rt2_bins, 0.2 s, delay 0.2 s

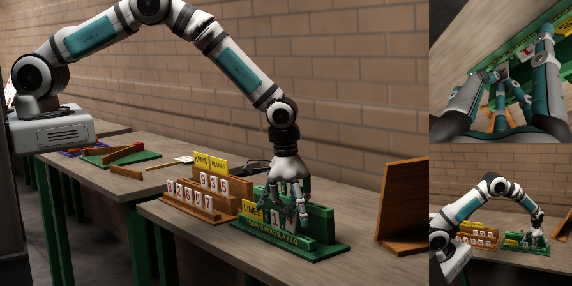R 595 -310 96, 3 1 -100, 98 19 3, 2, tips 0 -8 146, 95 -30 143, 6 8 146, -6 8 146, -90 -29 145. Base. Camera -36 -1619 585, 32 93 -20, 94 -34 -9

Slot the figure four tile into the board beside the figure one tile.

0 127 128 124 121 127 128 243 128 128 128 128 128 128 128 128 128 128 128 128 128 128 128 128 128 128
